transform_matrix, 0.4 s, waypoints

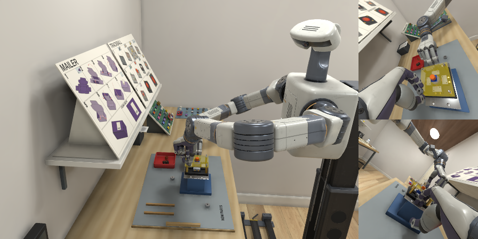R 470 -67 932, 0 59 -81, -1 81 59, 36, tips 15 21 125, 23 72 125, 7 73 125, -10 40 66, -21 39 60. L 507 59 996, 0 0 -100, -46 89 0, 16, tips 15 -31 124, 24 -61 126, 7 -62 125, -10 -43 56, -22 -41 51. Base. Camera 471 1118 1579, 6 -93 -36, -100 -8 2
right matrix: -1.000 -0.011 0.000 0.470 -0.009 0.806 0.592 -0.067 -0.007 0.592 -0.806 0.932; gripper: 0.036; thumb: 0.015 0.021 0.125; index: 0.023 0.072 0.125; middle: 0.007 0.073 0.125; ring: -0.010 0.040 0.066; little: -0.021 0.039 0.060
left matrix: -0.886 -0.463 -0.002 0.507 -0.463 0.886 -0.004 0.059 0.003 -0.003 -1.000 0.996; gripper: 0.016; thumb: 0.015 -0.031 0.124; index: 0.024 -0.061 0.126; middle: 0.007 -0.062 0.125; ring: -0.010 -0.043 0.056; little: -0.022 -0.041 0.051
base: 0.000 0.000 0.000

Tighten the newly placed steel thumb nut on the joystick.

right matrix: -1.000 -0.006 -0.008 0.469 -0.009 0.820 0.573 -0.069 0.003 0.573 -0.820 0.921; gripper: 0.021; thumb: 0.015 0.020 0.125; middle: 0.006 0.057 0.121
left matrix: -0.706 -0.708 -0.003 0.516 -0.708 0.706 0.002 0.069 0.001 0.003 -1.000 0.995; gripper: 0.025; thumb: 0.015 -0.027 0.124; index: 0.024 -0.067 0.126; middle: 0.007 -0.068 0.125; ring: -0.010 -0.041 0.064; little: -0.022 -0.040 0.055
